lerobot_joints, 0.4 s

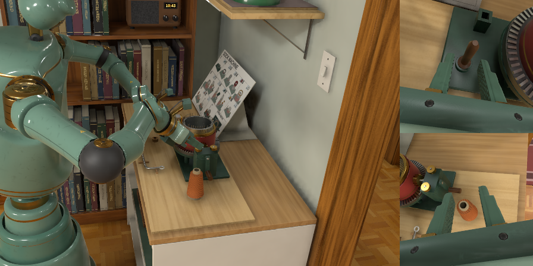R joints 96 60 -93 130 59 -67 -98, 531 -175 240, 71 29 -65, 37 -93 -1, 35. L joints 67 52 -88 115 37 -77 -75, 550 232 74, 71 2 -70, 4 -100 1, 34. Torso joints 285. Base. Camera 282 -1269 882, 20 85 -48, 98 -20 6
{"right_j1.pos": 96.0, "right_j2.pos": 59.8, "right_j3.pos": -93.3, "right_j4.pos": 130.4, "right_j5.pos": 59.5, "right_j6.pos": -66.8, "right_j7.pos": -97.8, "right_grip.pos": 32, "left_j1.pos": 67.5, "left_j2.pos": 52.0, "left_j3.pos": -87.7, "left_j4.pos": 114.7, "left_j5.pos": 37.5, "left_j6.pos": -76.8, "left_j7.pos": -75.2, "left_grip.pos": 31, "t1.pos": 285.1, "forward.pos": 0.0, "left.pos": 0.0, "turn_left.pos": 0.0}

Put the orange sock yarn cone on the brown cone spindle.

{"right_j1.pos": 96.0, "right_j2.pos": 59.8, "right_j3.pos": -93.3, "right_j4.pos": 130.4, "right_j5.pos": 59.5, "right_j6.pos": -66.9, "right_j7.pos": -97.8, "right_grip.pos": 32, "left_j1.pos": 71.8, "left_j2.pos": 56.8, "left_j3.pos": -85.2, "left_j4.pos": 129.7, "left_j5.pos": 46.5, "left_j6.pos": -85.1, "left_j7.pos": -76.0, "left_grip.pos": 31, "t1.pos": 285.1, "forward.pos": -0.2, "left.pos": 0.0, "turn_left.pos": 0.0}
